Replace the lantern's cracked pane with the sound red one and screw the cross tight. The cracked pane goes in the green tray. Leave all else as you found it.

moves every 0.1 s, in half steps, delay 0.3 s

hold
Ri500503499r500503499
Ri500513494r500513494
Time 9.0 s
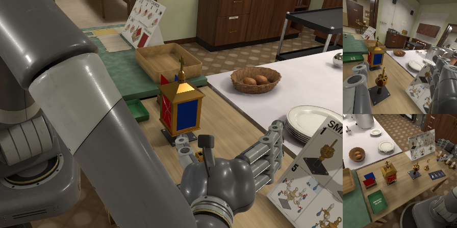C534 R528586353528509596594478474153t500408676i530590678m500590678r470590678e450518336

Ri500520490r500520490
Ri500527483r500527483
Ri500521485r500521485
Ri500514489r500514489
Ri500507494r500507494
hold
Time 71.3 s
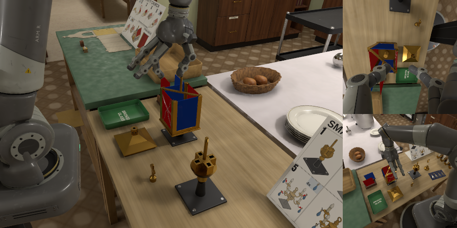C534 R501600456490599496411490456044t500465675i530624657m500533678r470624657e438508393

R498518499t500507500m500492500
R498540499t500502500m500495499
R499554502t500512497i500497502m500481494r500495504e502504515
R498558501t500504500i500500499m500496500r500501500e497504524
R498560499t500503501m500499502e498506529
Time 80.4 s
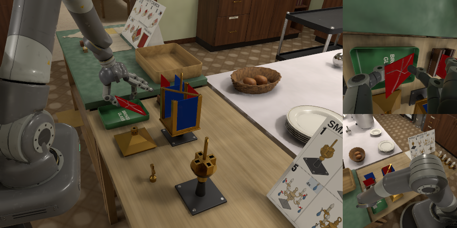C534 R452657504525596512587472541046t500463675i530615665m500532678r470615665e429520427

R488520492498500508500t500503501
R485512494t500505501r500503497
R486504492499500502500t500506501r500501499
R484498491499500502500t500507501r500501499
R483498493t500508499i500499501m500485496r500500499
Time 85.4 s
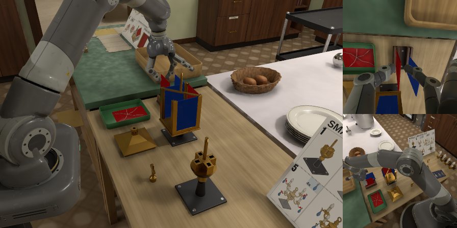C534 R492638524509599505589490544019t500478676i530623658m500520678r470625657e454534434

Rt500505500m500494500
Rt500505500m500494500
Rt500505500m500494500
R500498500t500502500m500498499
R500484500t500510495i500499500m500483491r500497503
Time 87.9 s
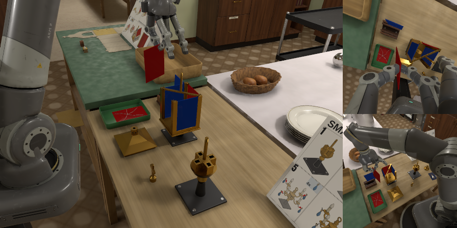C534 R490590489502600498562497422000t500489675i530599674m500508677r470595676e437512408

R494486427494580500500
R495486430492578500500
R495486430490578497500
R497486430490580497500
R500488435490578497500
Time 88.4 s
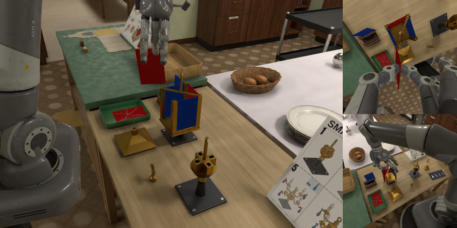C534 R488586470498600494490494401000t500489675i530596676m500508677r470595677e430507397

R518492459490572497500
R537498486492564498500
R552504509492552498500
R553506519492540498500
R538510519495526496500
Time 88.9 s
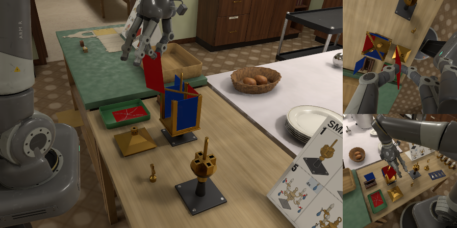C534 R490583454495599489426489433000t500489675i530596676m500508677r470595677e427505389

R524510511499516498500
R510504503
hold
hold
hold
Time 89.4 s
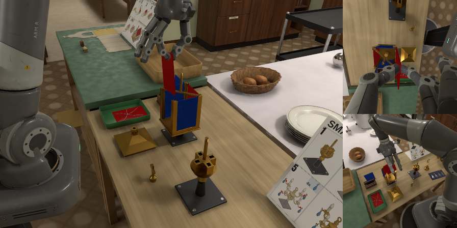C534 R500585458493599487410488458000t500489675i530596676m500508677r470595677e434508398

R501504498509498505500
R502510494517498507500
R502512494
R499510498503500503500
R499512502
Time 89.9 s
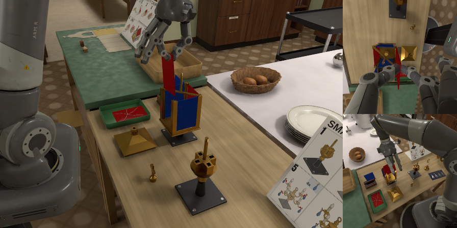C534 R500586458491599491411488457000t500489675i530596676m500508677r470595677e434508398

R500510500
R498506501
R496502507
R496502507
R496500505
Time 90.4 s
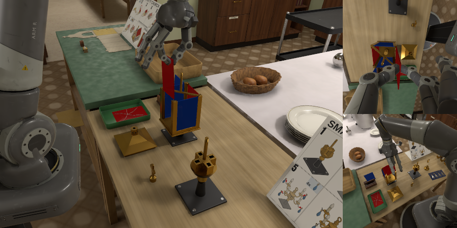C534 R500589457489599494411487457000t500489675i530596676m500508677r470595677e434508397

R494500505
R496500505502500501500
R499500502
R502500499502500501500
R504500499
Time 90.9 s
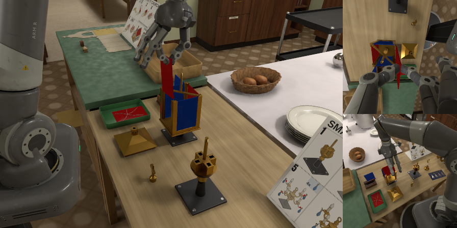C534 R499589459489599494411488456000t500489675i530596676m500508677r470595677e434508397

R504500499502500501500
R501500498504500501500
R500500494504500501500
hold
R501500498502500501500
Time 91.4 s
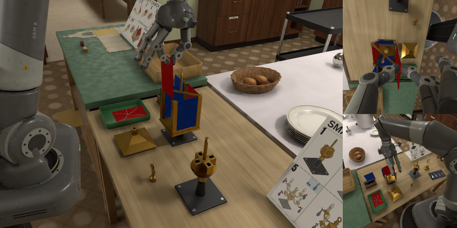C534 R500590459489599495411488456000t500489675i530596676m500508677r470595677e435508397

hold
hold
hold
hold
R500500500
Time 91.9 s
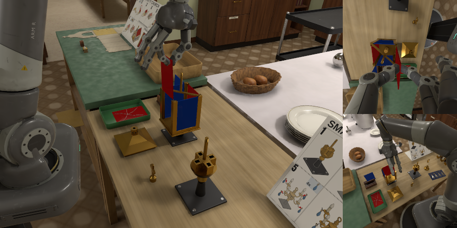C534 R499590459488599497411488456000t500489675i530596676m500508677r470595677e434507396

hold
R501502498
R501504496501500502500
R501504496503500503500
R501504496
R501502496502500501500
R501502498502500501500
R501502498502500501500
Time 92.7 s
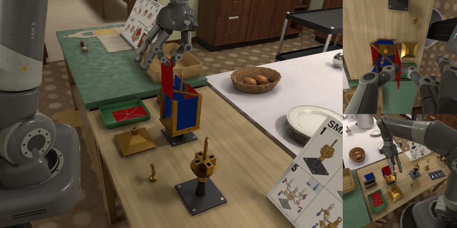C534 R500591458487599498411487456000t500489675i530596676m500508677r470595677e435507396

hold
hold
hold
R504508495503500503500
R507520491507502504500
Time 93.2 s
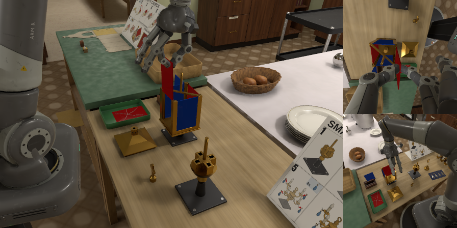C534 R500591458486599500411488456000t500489675i530596676m500508677r470595677e434507395

R509532490509502507500
R507542491
R504556495503500503500
R500566500502500501500
R500570500
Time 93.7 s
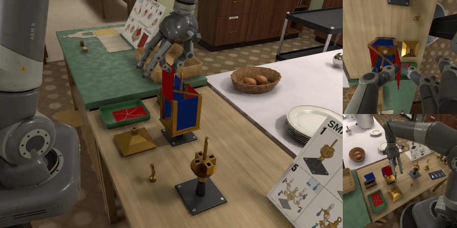C534 R501597456483598504411486456000t500489675i530596676m500508677r470595677e436507395

R498570499
R498564499
R500556500
R501540498
R501524498
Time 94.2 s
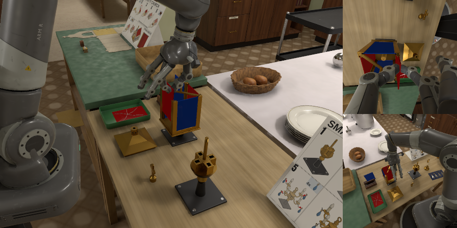C534 R501616456482598505411486456000t500489675i530596676m500508677r470595677e439509399

R500516500
R500514500
R500510500
hold
hold
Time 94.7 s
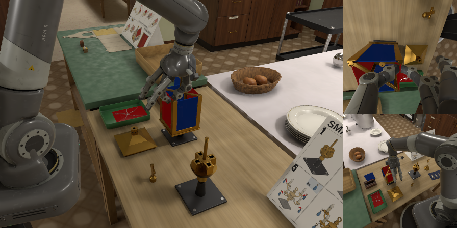C534 R501625456482598505411486456000t500489675i530596676m500508677r470595677e442511402

Rt500514493m500477488
Rt500499500m500499500
Rt500499500m500501500
R501502498t500498500m500502500
Rt500497500m500503500
Rt500491500i500508496m500509499r500509496
Rt500486501i500517490m500514500r500517491
Rt500490500i500520487m500511500r500521487
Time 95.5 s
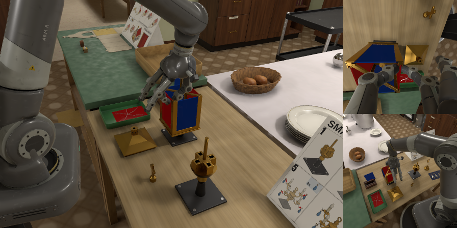C534 R501625456483598505411487456001t500487675i530596676m500511678r470595677e442511402

Rt500495501i500516489m500506501r500518487
Rt500499500i500513491m500501500r500512490
R500488500i500508493r500508493
R498468499r500505496
R496446499i500502498
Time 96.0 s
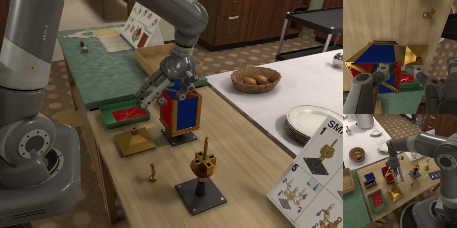C534 R501625456482598505411486456026t500475676i530618663m500524678r470618663e442511402

R498426499i500505496
R498414499
R497412497
R486424498502486499500i500501499
R470446497509462492500r500501500
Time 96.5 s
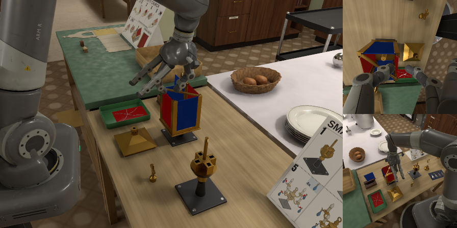C534 R501612456483598505411487456026t500475676i530623659m500523678r470624657e439509398

R453470497512442487500
R441488495513430483500
R439500495512424481500
R439504495510422480500
R443514496510422480500
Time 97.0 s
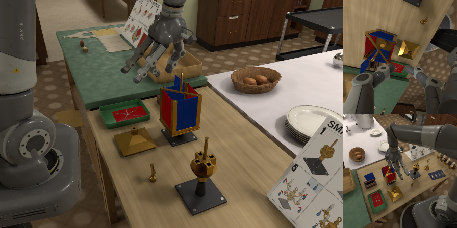C534 R495597455487599507425495434026t500475676i530625657m500523678r470625656e430505388

R447530495508422479500
R451552496504424478500
R457574496503424476500
R465590498503428476500
R472602496500434477500
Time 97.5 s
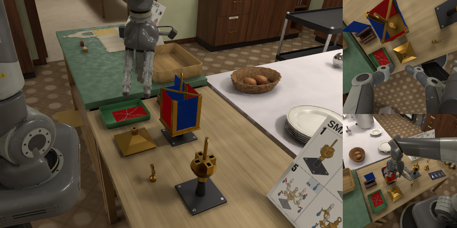C534 R478602454501599513500513401026t500475676i530625657m500523678r470624658e417503374

R478606498499440481500
R482602499499448483500
R486584498498458485500
R490558497499470487500
R496532499500484492500
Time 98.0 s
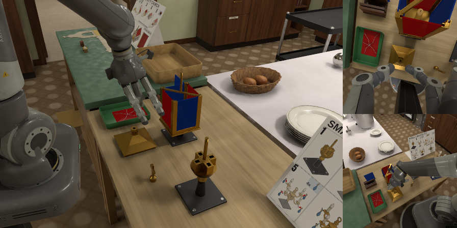C534 R470628454512598517562506422026t500475676i530625657m500523678r470624658e417503373

R499514498
R500502500
hold
hold
R502516501t500491500m500509500
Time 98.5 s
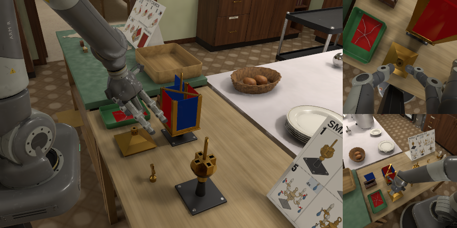C534 R468640453516597519577500436026t500475676i530625657m500523678r470624658e420503380

R504534501t500490500m500510500
R502540501t500491500
R502536501
R500534500
R500532500
R500528500
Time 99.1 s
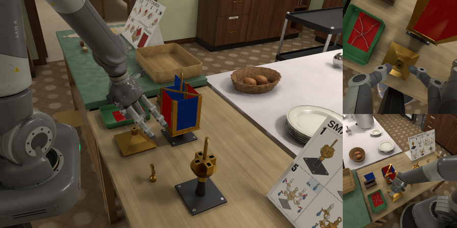C534 R468645454516597519577500436042t500466676i530625657m500532678r470624658e423504385

R501526498
R500524500
R500522500
hold
hold
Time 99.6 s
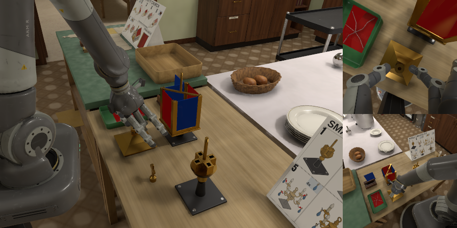C534 R468654454516597519577500436046t500464676i530625657m500533678r470624658e427506393

R498500499
hold
hold
Rt500504500m500496500
Rt500505500m500495500
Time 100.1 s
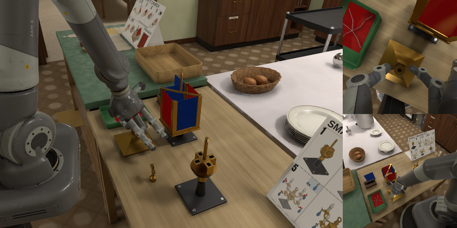C534 R468657454516597519577500436046t500464676i530625657m500533678r470624658e429506396

hold
Rt500505500m500495500
Rt500505500m500495500
Rt500505500
Rt500505500m500495500
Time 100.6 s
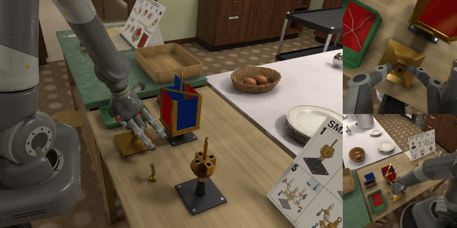C534 R468657454516597519577500436037t500469676i530625657m500529678r470624658e429506396

Rt500504500m500496500
Rt500504500m500496500
Rt500499500m500499500
Rt500510497i500497502m500483494r500499501
Rt500522491i500494505m500467484r500496504
R500496500t500530485i500493506m500457475r500492507
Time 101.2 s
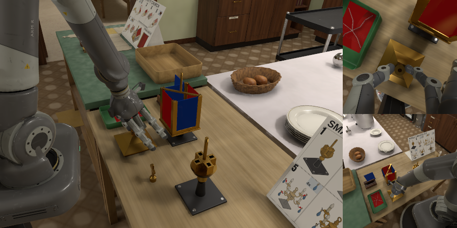C534 R468657454516597519577500436024t500475676i530624657m500522678r470624658e429506396

R500480500t500529486i500492506m500458476r500491507
R500458500t500529486i500492506m500457476r500492506
R500432500i500492506r500492506
R500410500i500492505r500492505
R502390501i500492505
R502376501i500492505
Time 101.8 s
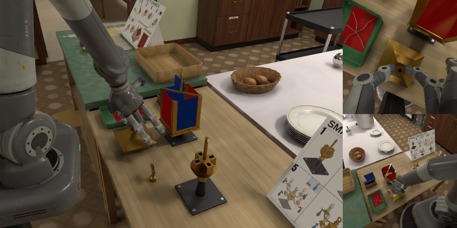C534 R468653454516597519577500436019t500478675i530614665m500520677r470614666e426505392

R500370500i500492505r500495503
R502370501i500493504r500493504e470506431
R505372504e482506447
R513374506e487506465
R530382511
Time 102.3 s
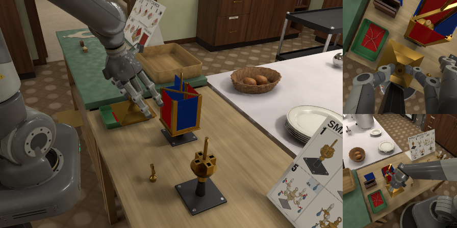C534 R468619454517597520576500435019t500478675i530601674m500520677r470604672e413503368

R549394516
R574422524
R594450529
R603476534500498500500
R603492532500498500500
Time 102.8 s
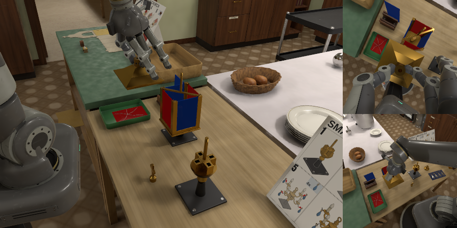C534 R474590456516597520576500436019t500478675i530598675m500520677r470599675e410504360

R596500530
R586502527
R559508519
R535514510
R514508502
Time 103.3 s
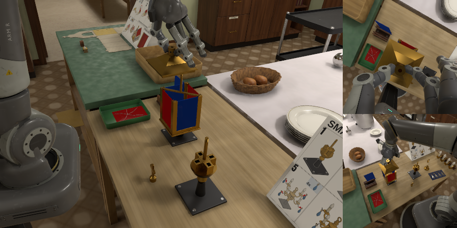C534 R503583465515597519577501436019t500478675i530598675m500520677r470599675e423504380

R504502499
hold
hold
R498514499501502498500
R496530499500504500500
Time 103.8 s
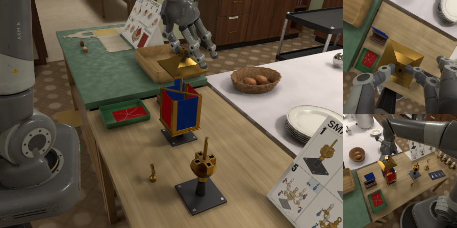C534 R510585467515597519577500436019t500478675i530598675m500520677r470599675e428505387

R498542501500504500500
R499550502
R500554500
R501554498
R499546498
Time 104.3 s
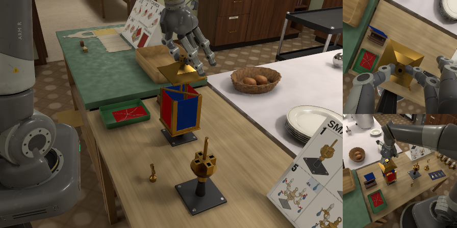C534 R510593467516597519576500435019t500478675i530598675m500520677r470599675e428505388

R499536498
R498524499
R501518498
R501516498
R501514498
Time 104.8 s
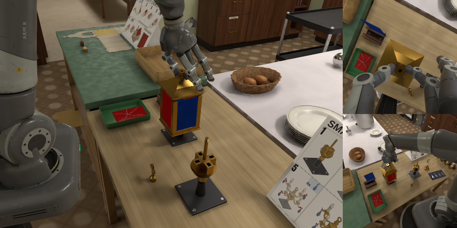C534 R510606467516597519576500435019t500478675i530598675m500520677r470599675e430506390

R501508498
hold
hold
Rt500515494m500476490
Rt500499500m500499500
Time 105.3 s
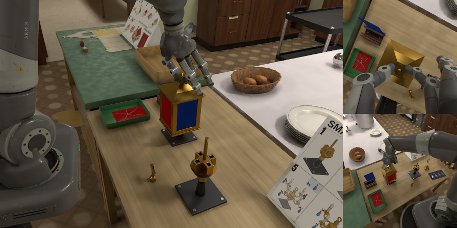C534 R510609467517597519576500434019t500478675i530598675m500520677r470599675e431506392

Rt500498500m500501500
R498500499t500498500m500503500
Rt500498500m500503500
R500500500t500493500i500507496m500509500r500507496
Rt500489500i500515491m500511500r500515491
Rt500491500i500516490r500519487
Ri500515489r500516488
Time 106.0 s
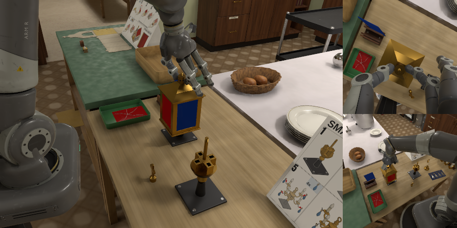C534 R510609467517597519576500434026t500474675i530598675m500523678r470599675e431506391

Ri500512490r500511491
Ri500509492
Ri500506495r500504497
hold
Re509500492
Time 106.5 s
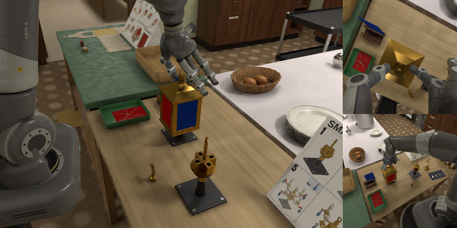C534 R510609467516597519576500434047t500464675i530618662m500534678r470621660e431506392

hold
hold
Re509500492
hold
Re509500490
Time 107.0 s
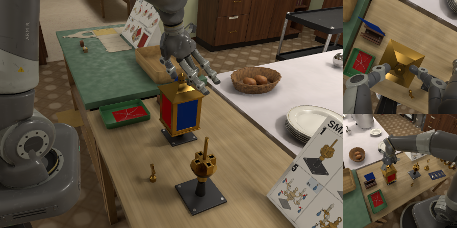C534 R510609467517597519575500434047t500464675i530624657m500534678r470625657e432506390

hold
Re509500492
hold
Re509502492
hold
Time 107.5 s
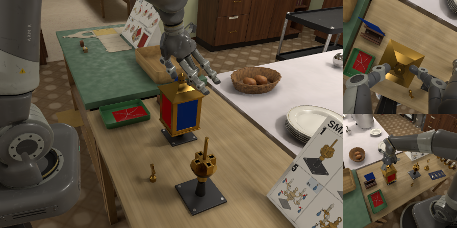C534 R510609467517597519575500434047t500464675i530624657m500534678r470625657e434506389

Re509500492
hold
Re511500491
hold
R501500498e511502491
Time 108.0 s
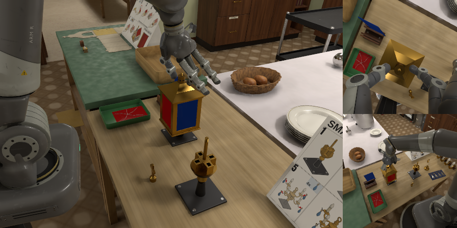C534 R510609467517597519576500435047t500464675i530624657m500534678r470625657e436506386

Re512502489
hold
Re513502491
hold
Re516504488
